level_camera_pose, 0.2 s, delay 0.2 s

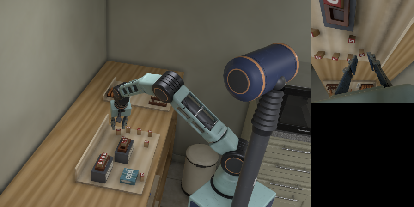R -119 1009 1374, -8 94 34, -97 1 -26, 38. Camera 1091, 4 53 85, 100 -7 0
R470752594492594534403501474038

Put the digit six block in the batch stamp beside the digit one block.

R470756595
